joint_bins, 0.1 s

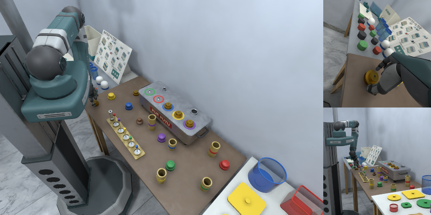R joints -83 79 124 -60 0, 88 348 25, 0 0 -100, 12 99 0, 34, tips 15 14 125, 15 80 125, 7 44 74. Torso joints 823. Camera 330 -589 900, 17 68 -72, 98 -18 6

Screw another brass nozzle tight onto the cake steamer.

128 129 126 128 128 75 128 130 128 128 126 128 128 128 128 128
